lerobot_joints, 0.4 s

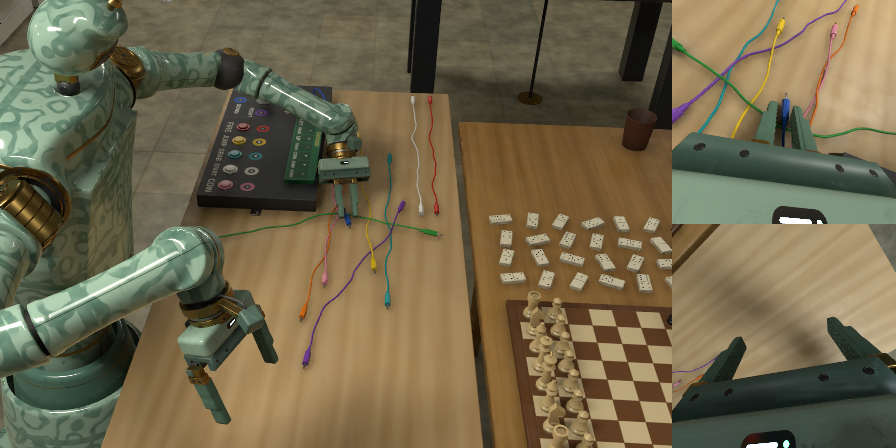R joints 137 82 -108 115 -131 110 -161, 484 -444 1002, 32 -13 -94, -39 -92 -1, 110. L joints 72 57 -77 77 146 -64 115, 576 263 780, 17 -75 -64, -98 -22 0, 19. Torso joints 222. Base. Camera 663 -1176 1840, -6 79 -60, 100 8 1
{"right_j1.pos": 137.4, "right_j2.pos": 81.9, "right_j3.pos": -108.1, "right_j4.pos": 114.6, "right_j5.pos": -131.0, "right_j6.pos": 109.9, "right_j7.pos": -161.3, "right_grip.pos": 100, "left_j1.pos": 72.1, "left_j2.pos": 56.5, "left_j3.pos": -76.7, "left_j4.pos": 76.6, "left_j5.pos": 146.1, "left_j6.pos": -64.0, "left_j7.pos": 115.1, "left_grip.pos": 18, "t1.pos": 221.7, "forward.pos": 0.0, "left.pos": 0.0, "turn_left.pos": 0.0}

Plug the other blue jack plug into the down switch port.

{"right_j1.pos": 137.4, "right_j2.pos": 82.0, "right_j3.pos": -108.1, "right_j4.pos": 114.6, "right_j5.pos": -131.0, "right_j6.pos": 109.9, "right_j7.pos": -161.3, "right_grip.pos": 100, "left_j1.pos": 71.5, "left_j2.pos": 56.0, "left_j3.pos": -76.6, "left_j4.pos": 76.2, "left_j5.pos": 145.8, "left_j6.pos": -63.4, "left_j7.pos": 114.6, "left_grip.pos": 18, "t1.pos": 221.8, "forward.pos": 0.2, "left.pos": -0.2, "turn_left.pos": 0.0}
